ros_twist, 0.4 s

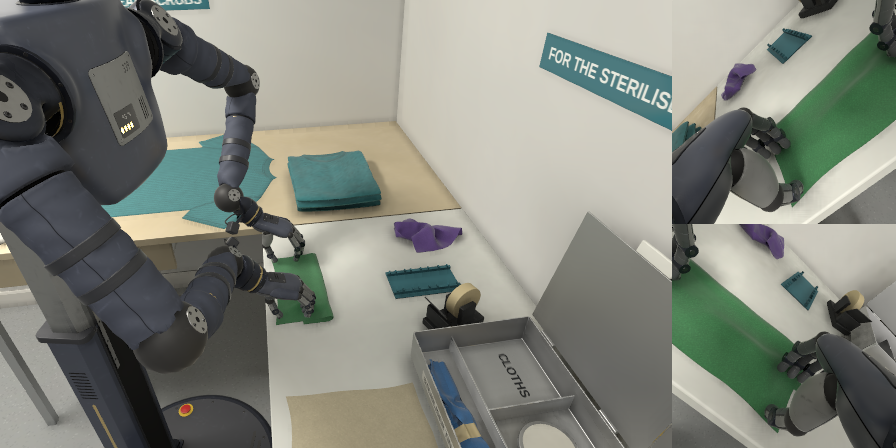R 336 78 869, 12 4 -99, 92 36 13, 42, tips 15 18 124, 21 75 126, 4 75 125, -12 76 122, -27 78 109. L 290 271 869, 12 1 -99, -99 -9 -12, 42, tips 15 -18 124, 21 -75 125, 4 -75 125, -13 -76 122, -28 -77 109. Base. Camera 496 -663 1611, -6 83 -56, 100 6 -1

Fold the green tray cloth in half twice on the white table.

right_twist: {linear: {x: 0.001, y: 0.000, z: -0.005}, angular: {x: -0.06, y: 0.12, z: 0.00}}
right_gripper: {position: 0.045}
right_thumb: {thumb_x: 0.000, thumb_y: 0.000, thumb_z: 0.000}
right_index: {index_x: 0.000, index_y: 0.000, index_z: 0.000}
right_middle: {middle_x: 0.000, middle_y: 0.000, middle_z: 0.000}
right_ring: {ring_x: 0.000, ring_y: 0.000, ring_z: 0.000}
right_little: {little_x: 0.000, little_y: 0.000, little_z: 0.000}
left_twist: {linear: {x: 0.002, y: 0.002, z: -0.006}, angular: {x: 0.00, y: 0.14, z: 0.00}}
left_gripper: {position: 0.045}
left_thumb: {thumb_x: 0.000, thumb_y: 0.000, thumb_z: 0.000}
left_index: {index_x: 0.000, index_y: 0.000, index_z: 0.000}
left_middle: {middle_x: 0.000, middle_y: 0.000, middle_z: 0.000}
left_ring: {ring_x: 0.000, ring_y: 0.000, ring_z: 0.000}
left_little: {little_x: 0.000, little_y: 0.000, little_z: 0.000}
cmd_vel: {linear: {x: 0.000, y: 0.000}, angular: {z: 0.000}}
